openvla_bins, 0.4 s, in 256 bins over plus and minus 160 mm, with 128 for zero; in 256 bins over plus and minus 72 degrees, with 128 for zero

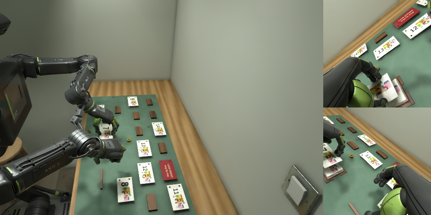R -202 187 877, -25 64 73, 81 -28 52, 60, tips 15 9 124, 23 84 126, 6 84 125, -10 40 66, -21 39 60. L -250 113 1053, -5 84 54, -98 7 -21, 41, tips 14 -19 124, 23 -74 125, 6 -77 125, -10 -43 55, -22 -42 51. Base. Camera 1587, 6 -84 -53

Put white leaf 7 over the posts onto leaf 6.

128 128 128 128 128 128 161 128 128 128 128 128 128 128 128 128 128 128 128 128 128 128 127 132 129 128 129 129 71 128 128 128 128 128 128 128 128 128 128 128 128 128 128 128 128 128 128
